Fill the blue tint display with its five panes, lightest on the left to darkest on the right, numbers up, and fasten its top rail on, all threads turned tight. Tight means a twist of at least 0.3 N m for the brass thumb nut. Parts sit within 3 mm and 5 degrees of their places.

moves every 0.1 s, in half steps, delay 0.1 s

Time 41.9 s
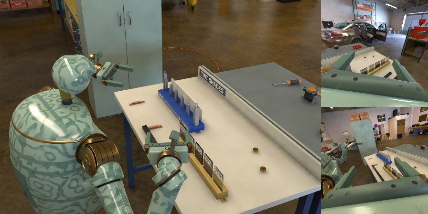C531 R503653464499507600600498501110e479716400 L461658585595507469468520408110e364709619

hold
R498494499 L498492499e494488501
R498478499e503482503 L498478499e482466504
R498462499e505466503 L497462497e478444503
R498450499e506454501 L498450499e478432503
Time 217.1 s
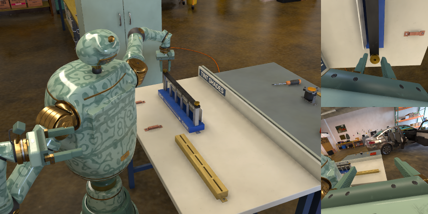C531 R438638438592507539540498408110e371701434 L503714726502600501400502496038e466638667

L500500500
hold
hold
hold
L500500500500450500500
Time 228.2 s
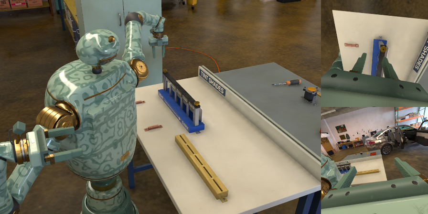C531 R438638438592507539540498408110e371701434 L493689723502600502597498523046e464616658

hold
hold
hold
hold
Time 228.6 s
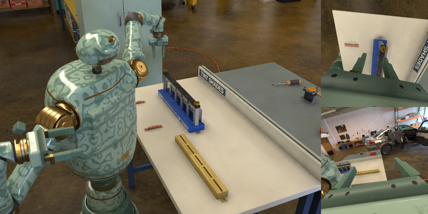C531 R438638438592507539540498408110e371701434 L493689723502600502597498523046e464616658

done
